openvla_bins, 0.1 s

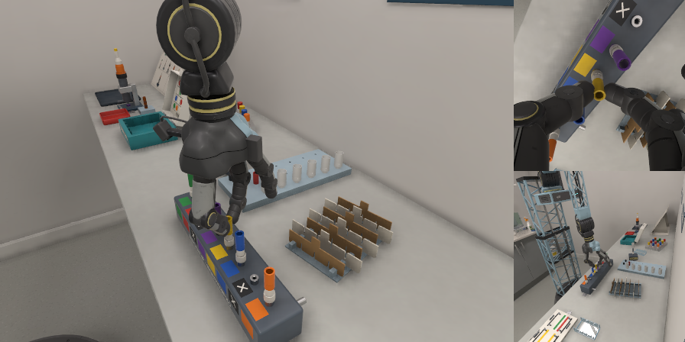R -46 73 504, 5 84 55, 46 -50 73, 7, tips 0 -17 175, 30 95 176, 0 13 177, -30 95 176. Base. Camera 434, -2 -87 -50

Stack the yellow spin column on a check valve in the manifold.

128 129 128 128 128 128 0 128 128 128 128 128 128 128 128 128 128 128 128 128 128 128
